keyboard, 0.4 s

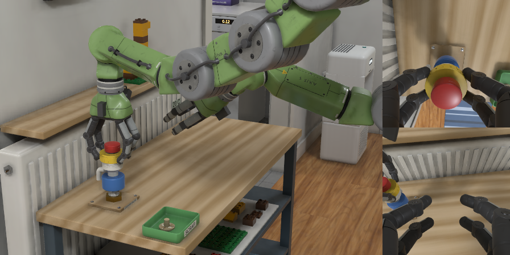R -28 478 1464, -67 62 42, 53 0 85, 39, tips 18 -28 147, 18 28 147, -18 27 147, -18 -27 147. L -182 530 1382, -1 100 0, 92 1 -39, 44, tips 19 30 147, 18 -30 147, -18 -30 147, -18 30 147. Base. Camera 654, 0 32 95, 100 0 0

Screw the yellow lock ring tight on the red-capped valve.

R> x1 L> w1 e20 x21 thumb 0 -43 -26 index 0 56 -42 middle 0 56 -41 ring 0 -55 -40
